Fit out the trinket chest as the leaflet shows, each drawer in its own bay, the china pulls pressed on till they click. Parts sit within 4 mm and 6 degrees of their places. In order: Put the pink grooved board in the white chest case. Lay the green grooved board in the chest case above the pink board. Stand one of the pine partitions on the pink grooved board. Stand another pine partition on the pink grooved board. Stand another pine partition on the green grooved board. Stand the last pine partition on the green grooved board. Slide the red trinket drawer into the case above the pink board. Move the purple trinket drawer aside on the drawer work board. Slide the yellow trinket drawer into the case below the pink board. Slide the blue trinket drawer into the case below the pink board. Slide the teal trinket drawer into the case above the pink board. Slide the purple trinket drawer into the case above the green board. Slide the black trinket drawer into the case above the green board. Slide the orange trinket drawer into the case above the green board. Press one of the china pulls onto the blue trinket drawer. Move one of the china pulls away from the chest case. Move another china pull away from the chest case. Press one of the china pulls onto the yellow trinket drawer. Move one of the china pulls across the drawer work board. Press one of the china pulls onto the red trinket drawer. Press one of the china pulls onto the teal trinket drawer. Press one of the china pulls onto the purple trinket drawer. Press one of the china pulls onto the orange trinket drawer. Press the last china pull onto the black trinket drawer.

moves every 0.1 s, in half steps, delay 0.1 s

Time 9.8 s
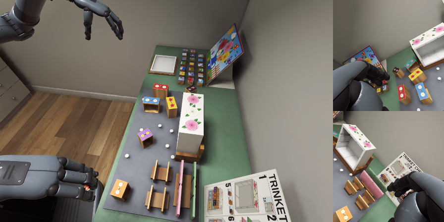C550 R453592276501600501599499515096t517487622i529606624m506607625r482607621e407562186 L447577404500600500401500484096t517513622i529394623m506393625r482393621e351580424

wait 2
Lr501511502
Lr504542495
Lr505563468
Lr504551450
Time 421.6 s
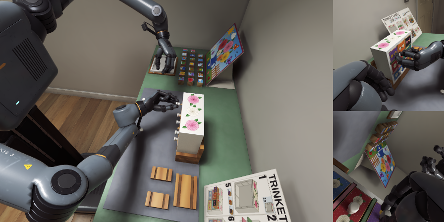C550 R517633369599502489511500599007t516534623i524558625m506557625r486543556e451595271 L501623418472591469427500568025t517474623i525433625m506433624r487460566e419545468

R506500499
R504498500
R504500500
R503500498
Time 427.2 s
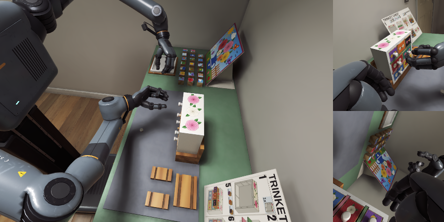C550 R500629370596527487514497599030t517524623i526570625m506570625r487540566e449595265 L501623418472591469427500568025t517474623i525433625m506433624r487460566e420545468

R427498496511506556500e491504485
R437510494511506556500e489504486
R446520493512508558500e488506484
R457534491512508558500e488504481
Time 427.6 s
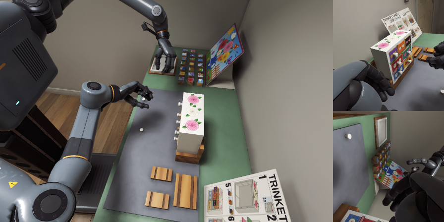C550 R483631369575565488520496598030t517524623i526570625m506570625r487540566e447596261 L501623418472591469427501568025t517474623i525433625m506433624r487460566e420544468

R467544488512506558500
R475556487512506558500
R484568486512506558500
R498578485511506556500
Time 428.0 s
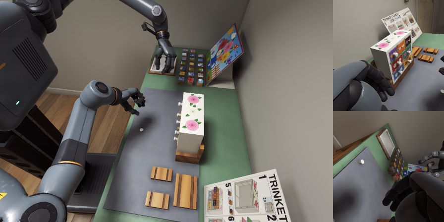C550 R475643367540592493526496596030t517524623i526570625m506570625r487540566e443597257 L501623418472591469427500568025t517474623i525433625m506433624r487460566e419545468

R508582483510506550500
R513576487509506541500
R513562490507504531500
R507534493505502516500
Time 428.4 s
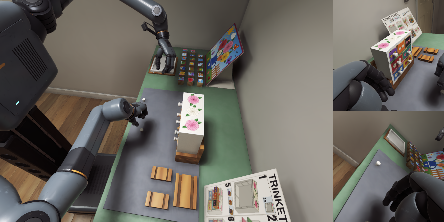C550 R476660364505600499531499595030t517524623i526570625m506570625r487540566e443597256 L501623418472591469427500568025t517474623i525433625m506433624r487460566e419545468

hold
hold
hold
R500518500498500501500
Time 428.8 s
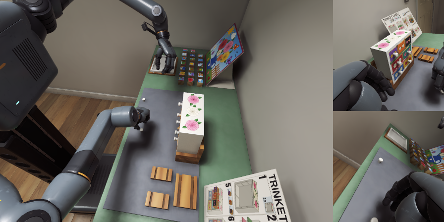C550 R477663363501600501532499595030t517524623i526570625m506570625r487540566e443597256 L501623418472591469427500568025t517474623i525433625m506433624r487460566e419545468

R502536499
R502544499
R500544500500498500500
R499536498
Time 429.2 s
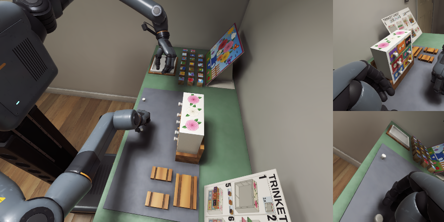C550 R477672363501600500531500595030t517524623i526570625m506570625r487540566e442600258 L501623418472591469427500568025t517474623i525433625m506433624r487460566e419545468

R499526498e499504506
R500512500
hold
hold
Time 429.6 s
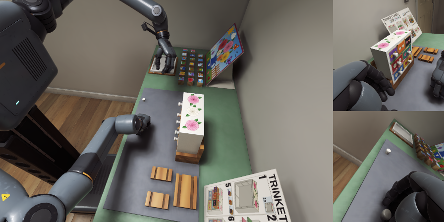C550 R477675363501600500531500595030t517524623i526570625m506570625r487540566e441601259 L501623418472591469427500568025t517474623i525433625m506433624r487460566e420544468

hold
Rt500505500i499494500m500495500
hold
Rt500505500i499493499m500495500
Rt500504500i499493499m500495500
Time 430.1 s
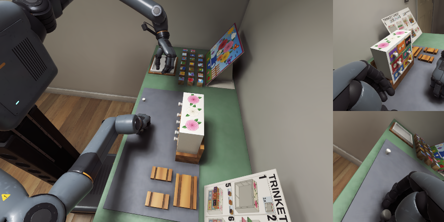C550 R477675363501600500531500595018t517529623i525563625m506565625r487540566e441601259 L501623418472591469427500568025t517474623i525433625m506433624r487460566e420544468

Rt500504500m500495500
Rt500504500i500496500m500495500
Rt500502500i500500501m500495500
Rt500499500i500501500m500495500
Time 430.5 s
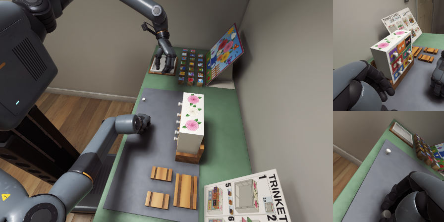C550 R477675363501600500531500595012t517531624i525559625m506559625r487540566e441601259 L501623418472591469427500568025t517474623i525433625m506433624r487460566e420544468

Rt500501500i500499500m500499500
Rt501515496i499492498m500495497r500500499
Rt503526491i499487496m500490495r500500497
Rt503523492i499489496
